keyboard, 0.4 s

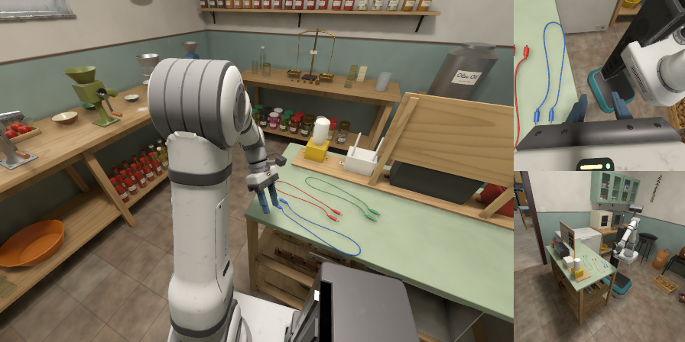R 45 509 429, 27 84 -47, -57 -25 -78, 45. Base. Head -75 40. Camera 1479, 0 64 77, 100 0 0

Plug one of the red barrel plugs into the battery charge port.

> d98 f6 w20 i2 e1 l13 x9
